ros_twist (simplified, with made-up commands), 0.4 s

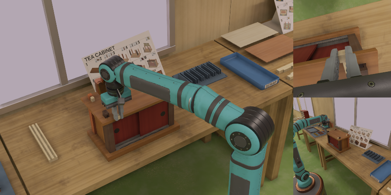R 539 270 1037, 0 1 -100, -16 99 1, 13. Base. Camera -668 596 2042, 75 -28 -59, -38 -92 -5

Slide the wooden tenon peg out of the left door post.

twist: {linear: {x: 0.057, y: -0.010, z: -0.005}, angular: {x: 0.00, y: 0.00, z: 0.00}}
gripper: {position: 0.000}
cmd_vel: {linear: {x: 0.000, y: 0.000}, angular: {z: 0.000}}
